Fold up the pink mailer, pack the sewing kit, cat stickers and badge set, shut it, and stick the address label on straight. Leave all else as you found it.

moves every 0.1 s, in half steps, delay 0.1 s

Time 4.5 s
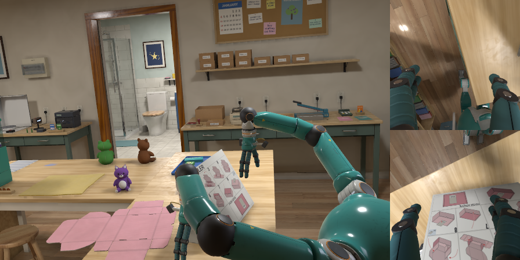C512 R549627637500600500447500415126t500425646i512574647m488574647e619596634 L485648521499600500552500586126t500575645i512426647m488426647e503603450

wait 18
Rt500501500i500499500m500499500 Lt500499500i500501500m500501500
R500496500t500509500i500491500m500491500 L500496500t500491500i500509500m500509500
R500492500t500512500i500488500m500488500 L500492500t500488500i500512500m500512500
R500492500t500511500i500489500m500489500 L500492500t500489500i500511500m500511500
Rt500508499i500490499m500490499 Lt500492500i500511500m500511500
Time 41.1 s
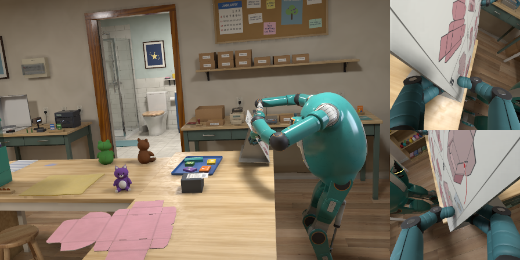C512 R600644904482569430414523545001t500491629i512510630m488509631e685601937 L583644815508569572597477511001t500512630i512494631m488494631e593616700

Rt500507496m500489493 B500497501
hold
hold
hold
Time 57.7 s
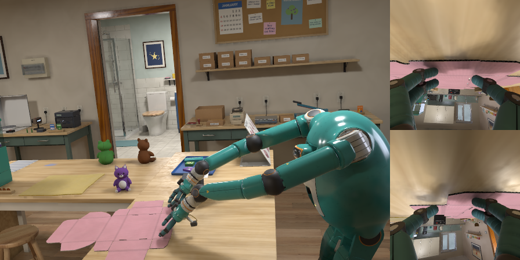C512 R454676674428568488516500401059t500462637i512537638m488538638e563618708 L451677606429570513482500402059t500539637i512463638m488463638e559619569

Li500499501
R498502501
R498506501502502504500 L499506498
R500510500501502506500i500501501 L501508497
R512510501502500499500 L512510498
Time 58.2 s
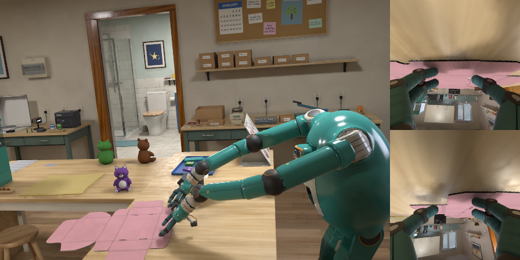C512 R454676674427567488516500401059t500462637i512537638m488538638e563618709 L451677606429569513481500402059t500539637i512463638m488463638e559619569

R523510501502500492500 L526510498498500496500i500499501
R531508499504500491500 L534510496497500495500
R537508501502500492500 L537510496497500495500i500498501
R542510503502502492500e505492543 L543510500495498491500
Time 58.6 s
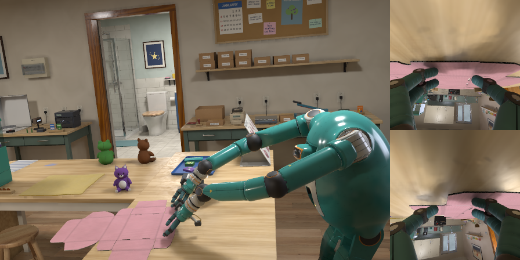C512 R458676674429569489515500401059t500462637i512537638m488538638e563618714 L456677606430570513482500402059t500539637i512463638m488463638e560619563

R550508505504502491500i500502501e507490544 L552510500494498489500
R556508507505502488500e509492543 L557510501496498488500
R557508506504502486500 L557512501496500488500
R556510504503502489500i500501501 L557512501495500487500e507490471
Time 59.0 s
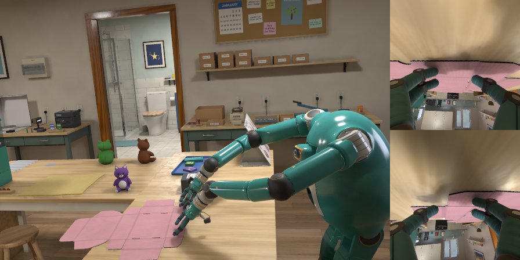C512 R468676674433573490514499401060t500462637i512538638m488538638e565616723 L465677606434574511483500401059t500539637i512463638m488463638e563619556

R556510504503502489500 L557512501495498487500i500497501
R556510507505502488500 L558512503495498487500
R553510506505502488500 L554512503496500488500
R534510505 L536512499495500491500
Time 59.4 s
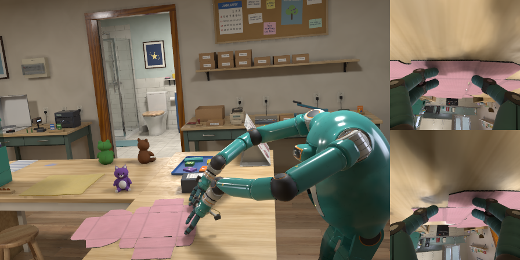C512 R481677675439579493511500401060t500461637i512538638m488538638e567615731 L478677608440579510485500401058t500538637i512463638m488463638e564617550

R515510503502500495500
Li500497502
L504510498
R507510501 L508510498
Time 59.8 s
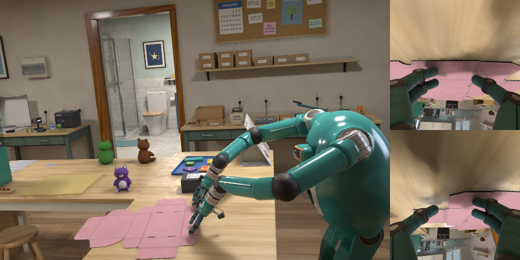C512 R483677676441580493511499401060t500462637i512538638m488538638e568615733 L481677608442581509485500401059t500538637i512463638m488463638e565617548

R531510504504500495500 L533512503497500495500
R558510508504502491500 L561512504497498490500i500496502
R574510511502502487500 L576512507495498487500
R576510512502502487500 L578512506495500487500
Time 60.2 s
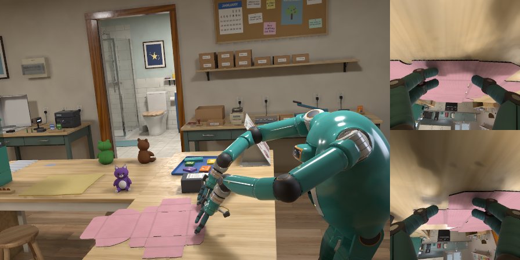C512 R491677676444582494510499400059t500462637i512538638m488538638e569614736 L489677609445583509486501401059t500539637i512463638m488463638e566616546

R575510510504502486500 L578512506495500487500i500496501
R576510507504502486500 L578514506495498487500
R574510508502502487500e513490525 L575514505495498487500
R574510511502502487500 L575512505495498487500
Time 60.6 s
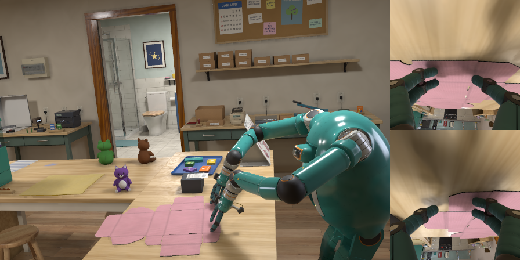C512 R507677678451587495508499400059t500462637i512537638m488538638e573614743 L505677611451587507487501401059t500539637i512462638m488463638e569616542

R574508511505502488500 L575512505493498488500
R575510510504502486500 L578512506493500488500
R575510510502504487500 L578512506495500487500i500498502e503498496
R574508511502504487500 L577512505495498487500
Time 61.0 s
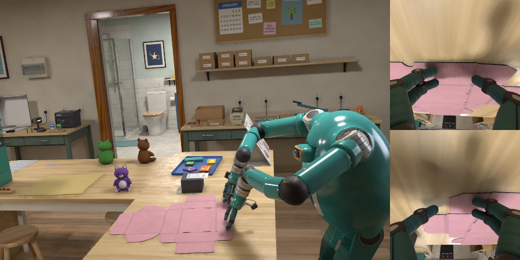C512 R523678680458591497506499400059t500462637i512538638m488538638e576612749 L520678612458591506488501401060t500539637i512461638m488463638e570617540

R574510511504502486500i500501502 L575512505495498487500
R574510511504502486500 L576512507495498487500i500499502
R575510513503502489500 L577512509495498487500
R574510515503502489500 L575512510493500488500
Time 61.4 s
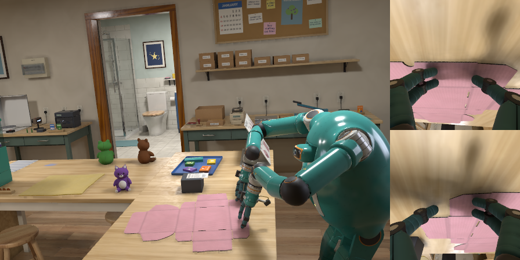C512 R538678682465594498504499400059t500462637i512538638m488538638e579611753 L536678615466594505490501401059t500539637i512462638m488463638e571617539

R572510521503502489500 L574512515494500489500
R570510529503502489500 L571512523494500489500
R561508542502502492500 L563512537495500491500
R549510551503502494500i500500501 L551510545494500494500
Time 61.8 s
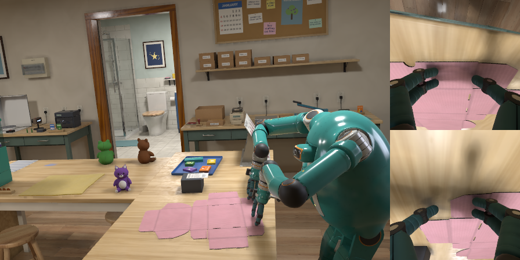C512 R552678686470596498502499400060t500462637i512538638m488538638e584611759 L549678618472596504490501400059t500539637i512463638m488463638e570619542

R531510538 L533510532495500496500
R514510518503500496500 Li500494502
Ri500498501
Ri500497501 Li500492502
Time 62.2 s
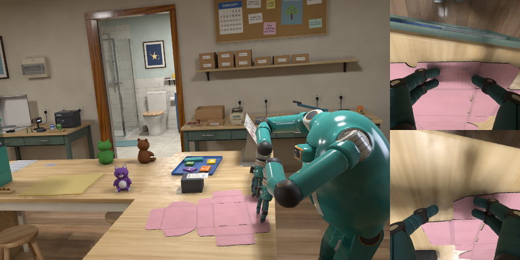C512 R558678692473596498501498400060t500462637i512540638m488538638e591608765 L555678625474597503491501400057t500539637i512466637m488463638e567622548

R502506504t500502498i500494495m500495494 L502504499t500498498i500499496m500504494
R502488504t500505494i500493494 L502484499t500495493i500502494m500504493
R499466503i500494493m500495493 L500458491497500499500t500495493i500504494m500504493
R492448498499500494500i500495496m500496497 L491440466501496493500i500505496m500504497
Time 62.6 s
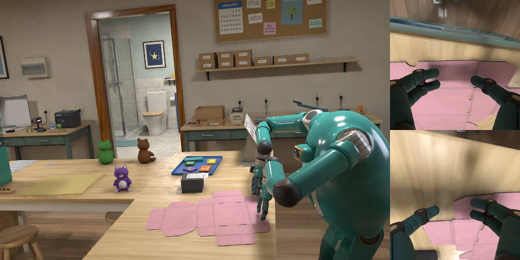C512 R558676693474596499501499400051t500465633i512533633m488533633e590608765 L556676625475597502490500400051t500535633i512466633m488467633e567622548

R487442493497500486500t500501498i500496498m500496499 L486438439504494482500t500498498i500505498m500505499
R479440491496502480500i500496500m500496500 L483442425506494477500
R475438491493502474500t500502499i500497500e481458485 L480444420505494475500t500498500
R472438490492502472500t500503500e478462484 L480446420505494475500t500497500
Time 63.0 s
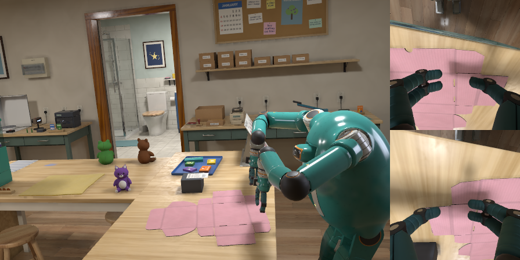C512 R555663691484599497500497400045t500467630i512529631m488529631e588600764 L553662611487599505495504400044t500533629i512471630m488472631e571611537

R472440490493502474500t500504500e479472482 L480448424506494477500t500497500
R485464492495500482500t500501500i500499500m500499500 L488470452503496485500
Rt500502500i500500499m500500499 L496490484
R501504502i500500499m500500499
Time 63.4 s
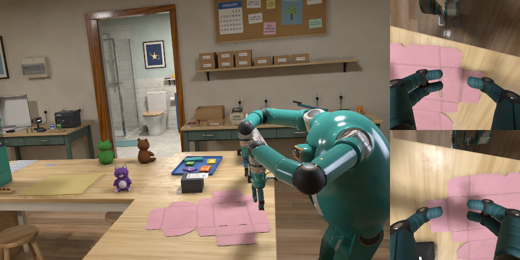C512 R551653689499600492499492400041t500470630i512528631m488528631e585593761 L550654599500600508499508400041t500530629i512472630m488472631e579602525

Ri500501500m500501500
Ri500500501
Rm500500501
R502502499
L498504501
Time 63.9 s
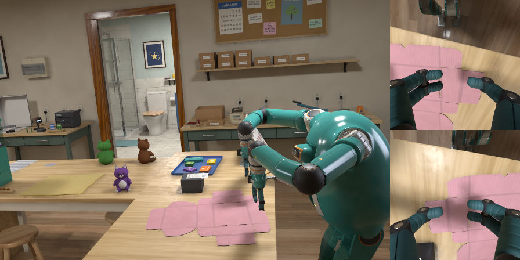C512 R551653690499600492499492400040t500471630i512528631m488528631e585594761 L550654599500600508499508400040t500529629i512472630m488472631e579602526

hold
R499502498 L500502500
hold
R500502500
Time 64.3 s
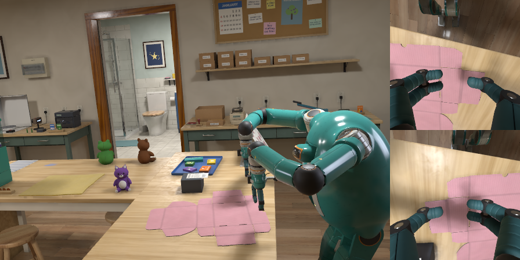C512 R551653689499600492499492400040t500471630i512528631m488528631e584594761 L550654599500600507499507400040t500529629i512472630m488472631e579603526

R501526502 L500524500
R501566502 L500566500
R501598502 L502598499
R499604503 L499606498
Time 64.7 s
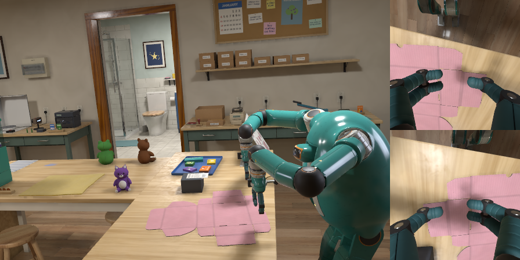C512 R551657690499600492499492400040t500471630i512528631m488528631e584597761 L550658599500600507499507400040t500529629i512472630m488472631e579606526

R501592502 L500592500
R500572500 L501572502
R501544497 L502544504
hold
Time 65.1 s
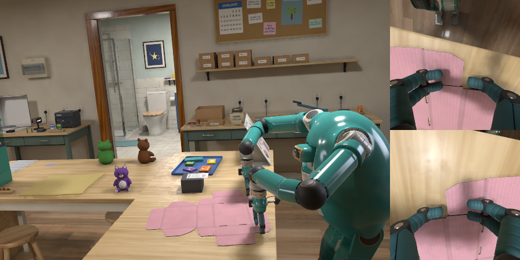C512 R551679690500600493499493400040t500471630i512528631m488528631e585608760 L550680599501600507499507400040t500529629i512472630m488472631e581616527

R500504500 Lt500500501
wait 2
R500506500 Lt500500502i500501501
R500508500i500500499
Lm500499501
Ri500501500
Rt500499501
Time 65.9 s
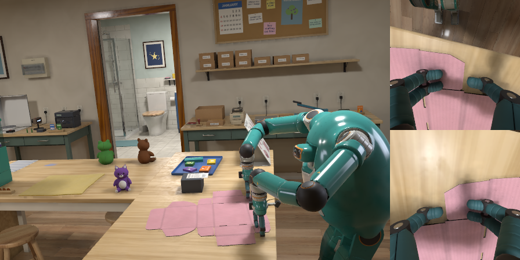C512 R551682690499600493499493400040t500471629i512528630m488528630e585609759 L550682599500600507499507400040t500529629i512472631m488472631e581617527

hold
R499506498 L501508502t500500502
R500506491 L501508511
R499506480 L501506520
R499504473t500500502m500502501 L501506527500500500500
R499504476 L501506527
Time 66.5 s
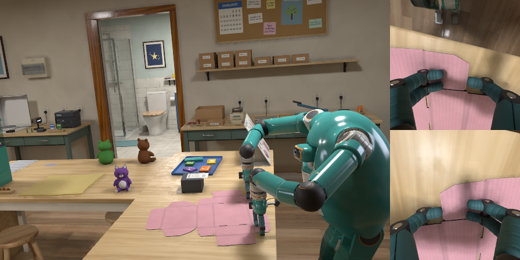C512 R551682688499600493499493400041t500469629i512528630m488526630e584610758 L550682601500600506499506400040t500530629i512473631m488472631e580618528

R499502480i500500501 L501504522i500499500
R500502487t500504500i500498500m500497499e493498495 Lt500499501i500501500m500501500
R501500488t500506499i500497499m500496499 L499502512t500494499i500503499m500503499
R500498491 L501500511
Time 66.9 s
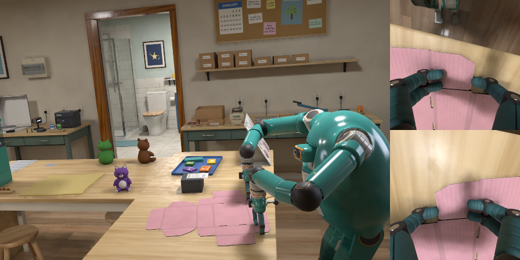C512 R551681686499600494498494400047t500464631i512528631m488528631e582610756 L550681603499600505499505400047t500536631i512473631m488472631e578619531

R500490491 L500492509m500503499
R501480488 L500482509e496486500
R501474488 L500476509
R502476490t500508498 L501476511
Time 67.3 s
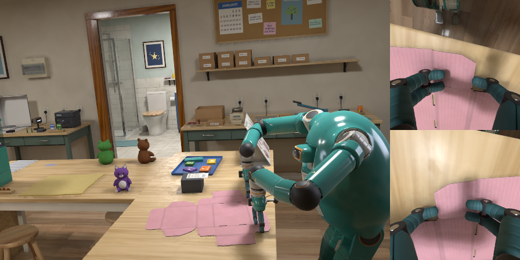C512 R551678685499600493498493400046t500462631i512526630m488524630e581609756 L550679604500600506499506400045t500538631i512476630m488475630e577618531

R501486493t500509498i500499500m500499500 L502484508
Rm500498499 Lt500491497i500501499
hold
hold
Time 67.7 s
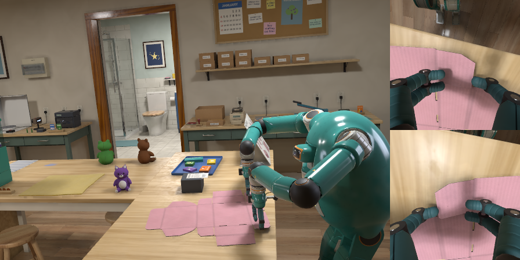C512 R551676685499600493498493400044t500463631i512525630m488523630e581607756 L550676604500600506499506400044t500537631i512476630m488475630e577616530

R499478480491500500500 L500478518509500500500t500492498i500501500
R498456470485500501500 L498456530515500499500
R498450458479498502500t500510497 L500450543522502499500m500501499
R498460449473498501500t500509497i500501500m500501500 L501460549527502499500t500491498i500499500m500500499
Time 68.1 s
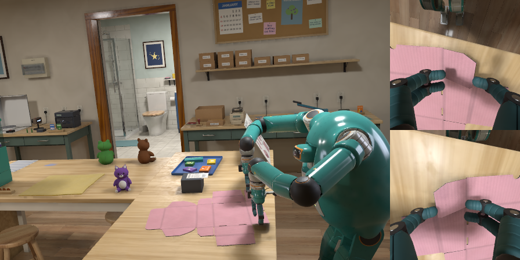C512 R551670682498599487498487401045t500461631i512525630m488523629e582605757 L550670607500599512499512401046t500539631i512477629m488475630e577614530

R499474442470498500500t500509498 L501474558529500498500
R499488437470498498500t500509501i500503501m500505502 L501486563530500498500t500489500i500495501m500496501
R500502439467500497500t500506503m500505501 L502502564535502497500t500491502
R499512442463500499500 L500514561538502498500t500496504
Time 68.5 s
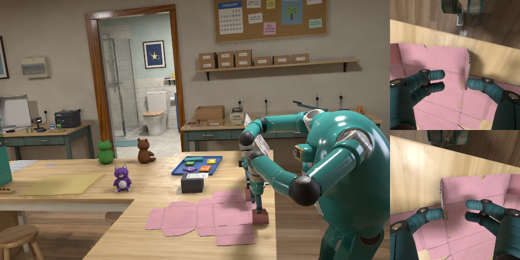C512 R551663670499595469499469405035t500474625i512526630m488525630e582605757 L550663618500595531499531405035t500526624i512475630m488474630e576614530

R497522447462500502500t500498505 L500524552538500498500t500500505
R498524454461500503500t500499503 L501524545538500500500t500501503
R501540459462500502500e526552507 L503538539537500501500t500502502
R501546463467500502500t500499501 L501546536532498501500t500502501
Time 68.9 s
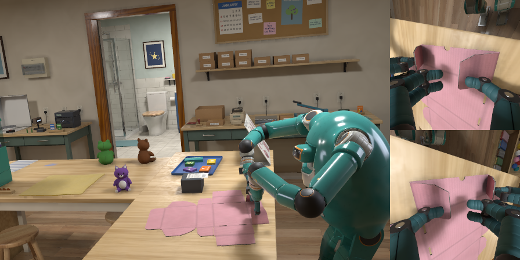C512 R551668659499583444499444417038t500472631i512527631m488528630e584615758 L550668630501583555499555417037t500526630i512472630m488472630e580624530

R499530478480500501500 L501532522521498500500t500502500
R499508494496500500500t500499500 L501508506506500499500t500502500
R500482513513500500500 L500482487488500499500t500503500
R502460529527500499500t500498499 L499460473473500501500
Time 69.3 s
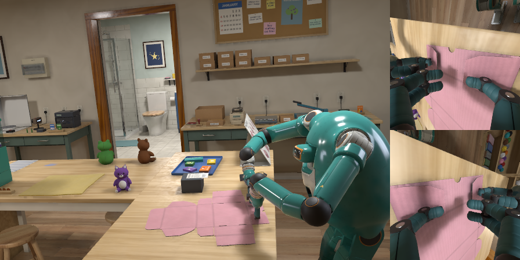C512 R551672655499577436500436423039t500472631i512527631m488528630e587622758 L550673633501577563499563423038t500527630i512472630m488472630e585631530

R501444536533500498500 L497444465466500500500t500502500
R498446535535500497500t500499499 L497446465463500499500t500500499
R480454535533500498500t500500499 L480452466466500500500
R461462537531500499500 L457462466469500501500
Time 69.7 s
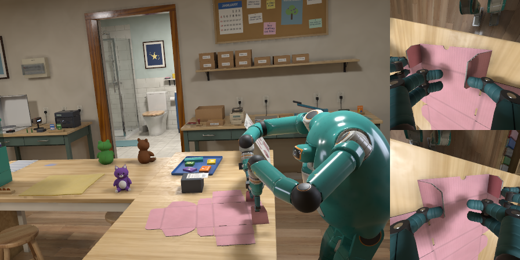C512 R550661663499590457499457410041t500470630i512527631m488528630e582610757 L550661626500590543499543410040t500529630i512472630m488472630e578620531

R436478536529500498500 L433478468470500500500
R417490535527500499500 L415490468473502501500
R409502537522500499500 L407500465479500500500
R411508541518500500500 L408508463484500499500
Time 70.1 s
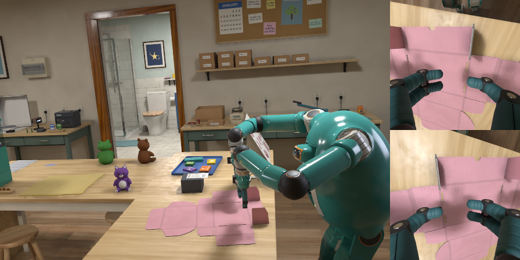C512 R535657672499597476499476403040t500471630i512527631m488528630e575602750 L534657618500597523499523403040t500529629i512472630m488472630e570611538

R414514543513500500500 L411514461487500500500
R415518545512500501500e480494467 L412518458488500502500
R415520545510500502500 L415520459490500503500
R413518546510500502500 L412518458490500503500
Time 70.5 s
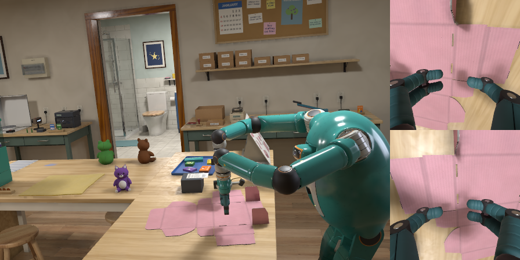C512 R519660680500599485499485401040t500471630i512527631m488528630e570601743 L517660610501599515499515401040t500529629i512472630m488472630e565609544

R415522545510500502500 L412522458489500501500
R419518543510500502500 L416518461492500502500
R450512526 L448512475495500503500
R482504509
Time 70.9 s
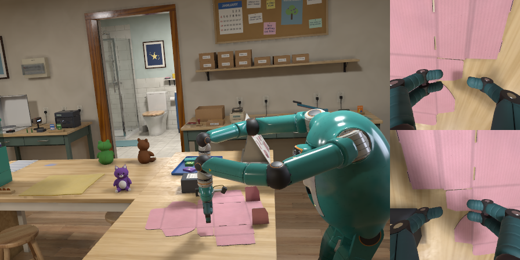C512 R499664691500600492499492400040t500471629i512527631m488528630e565602732 L498664599501600508499508400040t500529629i512472630m488472630e561608554

hold
hold
hold
hold
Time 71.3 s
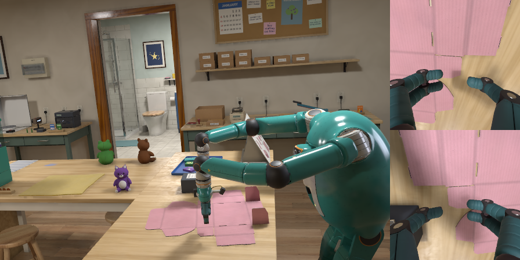C512 R498664691499600492499492400040t500471630i512527631m488528630e564602730 L497664599500600507499507400040t500529629i512472630m488472630e560607555

L498500501
R500502500
hold
hold
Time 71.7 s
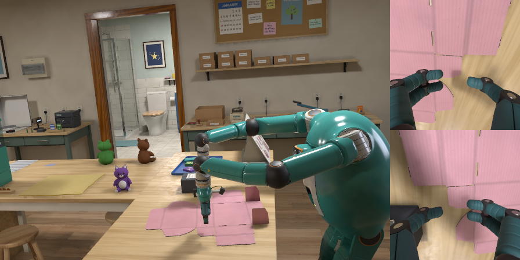C512 R498664691499600492499492400040t500471629i512527631m488528630e564602730 L497664599500600507499507400040t500529629i512472630m488472630e560607555

R497500499
hold
R500524500 L500524500
R503568501 L501568502e501526506
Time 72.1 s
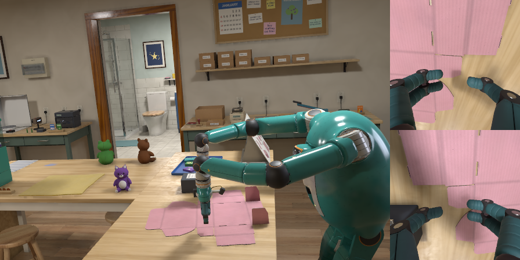C512 R498664691499600492499492400040t500471629i512527631m488528630e564602730 L497664599500600507499507400040t500529629i512472630m488472630e560607555

R502592499 L501592502
R500578496 L499578503
R499546498 L499546503
L503520501
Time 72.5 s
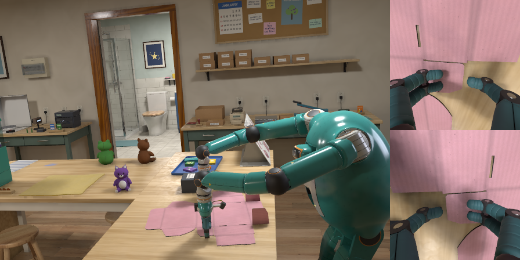C512 R498681691500600493499493400040t500471629i512527631m488528630e564610728 L497681600501600507499507400040t500529629i512472630m488472630e561614557

R502506499
Rt500500501
L500504500
L500506500
L500508500t500501501
L500510500
Rm500499501 Lt500501502i500500501
Rt500500502 Lm500500501
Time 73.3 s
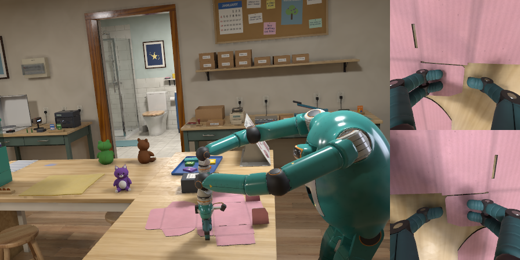C512 R498681691499600493499493400040t500471629i512528630m488528630e565611727 L497682600500600507499507400039t500529628i512472630m488472630e561615558

Ri500501501
hold
R499506494 L499508507t500501503
R499506485 L499508516
R500506475 L501508524
R498506471m500501500 L502506529i500499501
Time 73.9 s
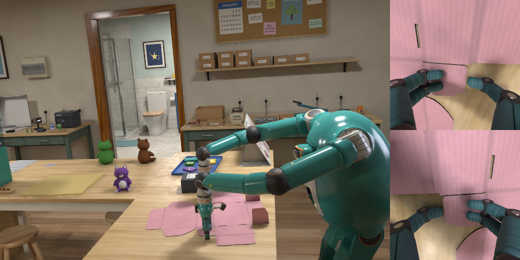C512 R498681689499600493499493400039t500471629i512528631m488527631e564611726 L497682601500600507499507400040t500530629i512473631m488473631e560615559

R499504476 L501506524t500499502
R500504479 L501504520
R501502484t500506501e498494496 L501504515t500493501i500500499
R500500487t500508500i500499499 L501502515t500491500
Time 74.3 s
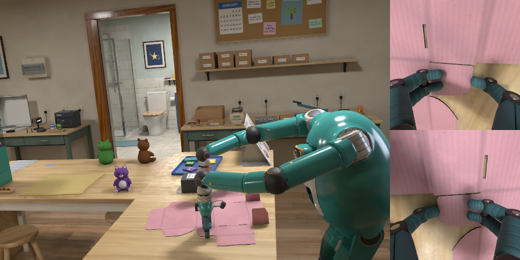C512 R498681688499600494498494400046t500465630i512528631m488527631e564611724 L497681603500600506499506400046t500535631i512472631m488472631e560615561

R500494487t500509500 L501496515t500490499
R500488487t500511499 L501488515t500488499
R500480487t500512497 L501480515t500487497
R501474484t500514496 L501474515t500486496
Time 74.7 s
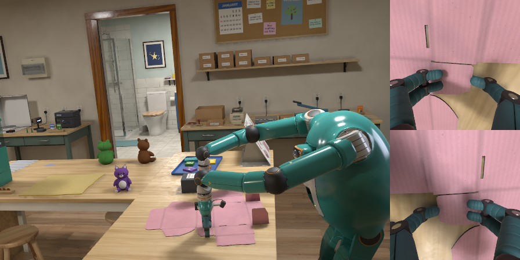C512 R498680687499600494498494400046t500464633i512527630m488528631e563610725 L497680604500600506499506400046t500535633i512472630m488472631e560615561

R501478484t500514494 L503478514t500486494
R501490484t500515494 Lt500485493
Rt500516493 Lt500485493
R502500483t500515493 Lt500485493
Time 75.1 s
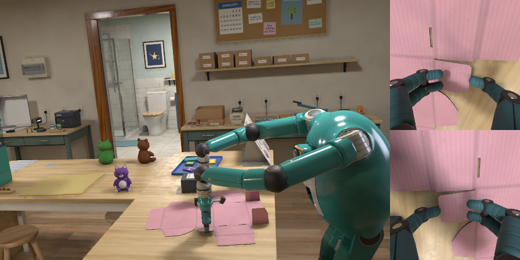C512 R497676687499600494498494400044t500467632i512527630m488528631e563608725 L497676604500600506499506400044t500533632i512472630m488472631e560613560

Rt500516493 L502502517
Rt500516493 Lt500485493
hold
hold
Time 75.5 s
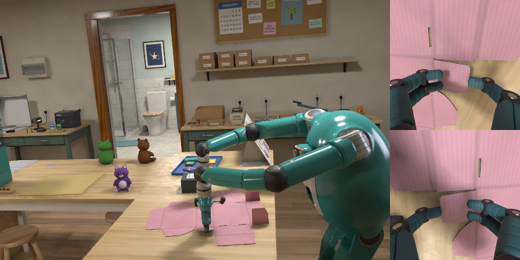C512 R498675688499600494498494400042t500469630i512527630m488528631e564608725 L497676603500600506499506400041t500530630i512472630m488472631e560613560

Rt500515494 Lt500486494
R500496475t500516494 L501496524506500499500
R500476466488498499500 L503476535511500499500t500486495
R500458453482498500500 L502458546518502500500
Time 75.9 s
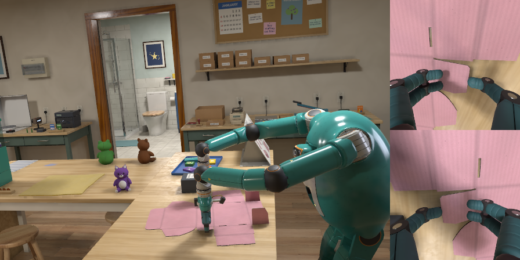C512 R498675688499600494498494400041t500470629i512527630m488528631e563607725 L497676603500600506500506400041t500530629i512472630m488472631e560613560

R500458441476498501500 L503456557524502499500t500485495
R500470436472498499500t500513497 L503470562529502498500t500487497
R500484444472498499500t500505502 L501484558529502498500t500495502
R499486446470500500500t500498505 L502486555527500499500t500502505
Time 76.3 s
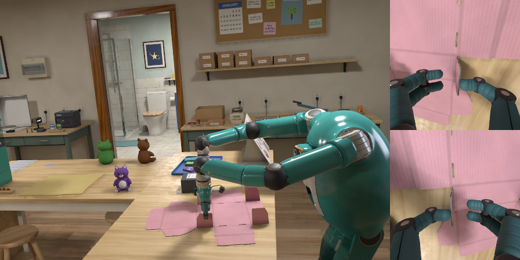C512 R497665677499597477499477403025t500486621i512527630m488528631e563605726 L497666614500597523499523403026t500515621i512472630m488472631e559611560

R498492445469500501500t500494506 L502492555531500499500t500506507e504514503
R498502445466500500500t500491506 L501504554533500498500t500509506e505524502
R501520450464500501500t500490505 L500522547536500499500t500510505e510540502
R500536457464500501500t500489505 L501536545536500499500t500510504
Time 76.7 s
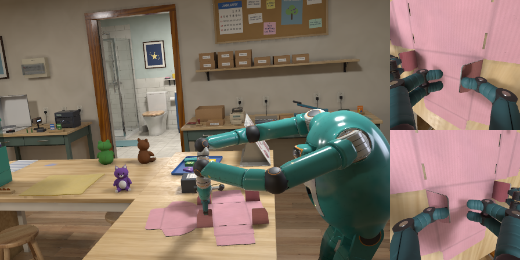C512 R497664665499589455499455411031t500480627i512527630m488528631e564610725 L497665626501590545499545410032t500521628i512472630m488472631e560614560

R499542460464500501500t500491503 L499540541536500499500t500508503
R499544464469500501500t500493502 L501544536531500499500t500506501
R500530482482500500500t500495501 L500530518518498500500t500504500
R499500498498500501500t500497500 L500502500501498502500t500503500
